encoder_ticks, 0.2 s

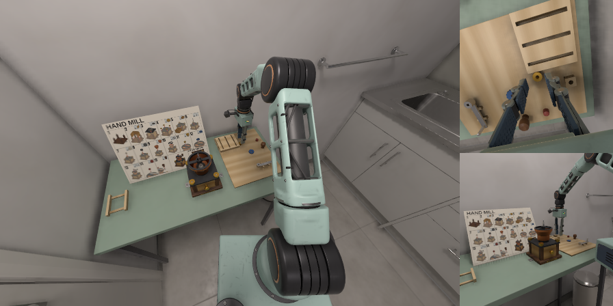R joints -1 52 8 75 -8 54 -99, 627 70 70, -1 1 -100, 94 35 -1, 36. Torso joints 379. Base. Camera -2 135 690, 64 0 -77, 0 -100 0
2031,2635,2143,2906,1961,2663,920,36,379,0,0,2048

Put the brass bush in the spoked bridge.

2032,2646,2141,2906,1958,2645,920,36,379,0,0,2048
